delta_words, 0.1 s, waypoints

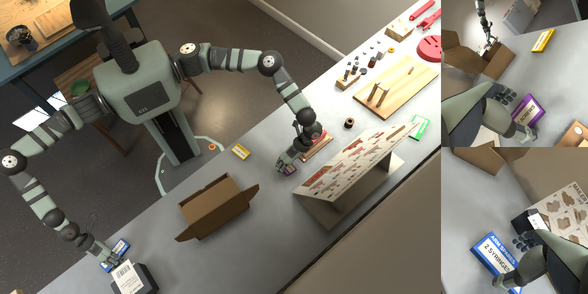R -586 1136 159, 2 100 -3, 80 -3 -59, 67, tips 12 -1 104, 18 79 105, 3 79 105, -11 80 102. L 102 1138 497, -1 100 -3, 84 2 55, 68, tips 12 1 105, 18 -80 105, 3 -79 106, -11 -80 102. Base. Camera 1170, -13 88 46, 99 15 0

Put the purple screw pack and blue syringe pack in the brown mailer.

R right 1 down 27 away 1 tipaway 0t500500500i500500500m500500500r500500500 L left 2 down 25 near 1 tipaway 0 close 1t500500500i500500500m500500500r500500500 B500500500
